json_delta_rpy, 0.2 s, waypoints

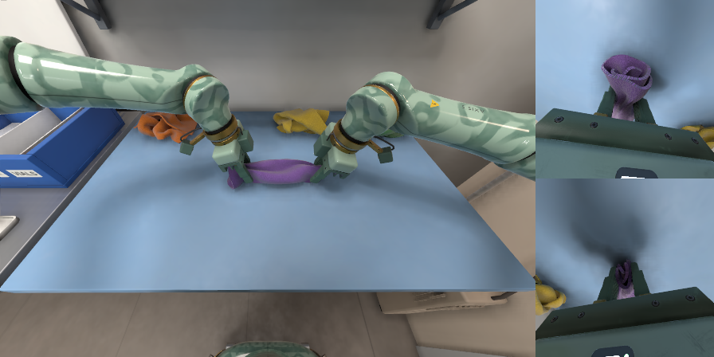R 544 -122 823, 14 26 -95, -99 9 -13, 23. L 547 49 823, 0 -31 -95, 100 0 0, 29. Base. Head 0 50. Camera 241 0 1165, 64 0 -77, 0 -100 0

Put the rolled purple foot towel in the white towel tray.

{"right": {"position": {"x": 0.1, "y": 0.0, "z": -0.3}, "rotation": {"roll": -0.1, "pitch": 0.0, "yaw": 0.0}, "grip": 0.19}, "left": {"position": {"x": -0.3, "y": 0.2, "z": -0.7}, "grip": 0.24}, "base": {"forward": -0.1, "left": 0.0, "turn_left": 0.0}}
